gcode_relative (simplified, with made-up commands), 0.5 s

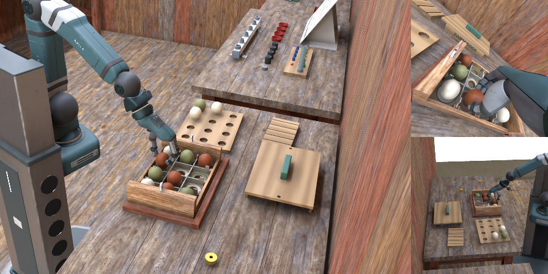R 128 -395 67, 0 0 -100, 14 -99 0, 34, tips 15 23 125, 22 72 125, 4 72 126. Base. Camera -700 -1158 858, 68 50 -54, 62 -78 6

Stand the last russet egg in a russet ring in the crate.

G91 G1 X0.6 Y0.5 Z-11.0 A-0.5 B1.0 C1.4 S19.1
